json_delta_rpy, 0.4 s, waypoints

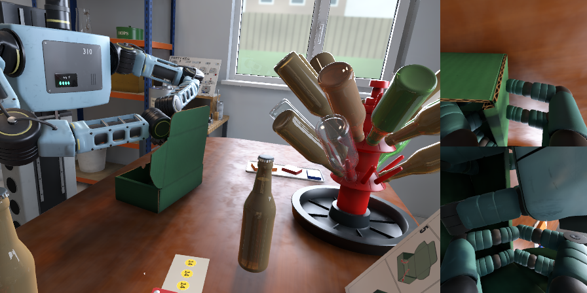R 469 139 815, 15 73 -67, 1 68 74, 0, tips 19 -1 104, 19 8 109, -19 5 108, -19 -5 108. L 405 143 765, 25 -2 -97, -2 100 -3, 4, tips 19 -3 107, 19 -23 110, -19 -23 112, -19 -4 103. Base. Camera 907 -622 1136, -41 87 -29, 89 44 7

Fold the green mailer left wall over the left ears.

{"right": {"position": {"x": 0.0, "y": 0.0, "z": -14.0}, "rotation": {"roll": -0.2, "pitch": 0.0, "yaw": 0.0}, "thumb": {"thumb_x": 0.0, "thumb_y": -0.3, "thumb_z": 2.4}, "index": {"index_x": 0.0, "index_y": -7.9, "index_z": -3.8}, "middle": {"middle_x": 0.0, "middle_y": -3.6, "middle_z": -2.7}, "ring": {"ring_x": 0.0, "ring_y": 3.8, "ring_z": -2.9}}, "left": {"position": {"x": 0.0, "y": 0.0, "z": -6.0}, "rotation": {"roll": 0.5, "pitch": 0.5, "yaw": -0.3}, "grip": 0.00, "thumb": {"thumb_x": 0.0, "thumb_y": -0.6, "thumb_z": 1.2}, "index": {"index_x": 0.0, "index_y": 5.7, "index_z": -4.1}, "middle": {"middle_x": 0.0, "middle_y": 2.5, "middle_z": -3.1}, "ring": {"ring_x": 0.0, "ring_y": -1.9, "ring_z": 0.7}}, "base": {"forward": -0.1, "left": 0.1, "turn_left": 0.0}}
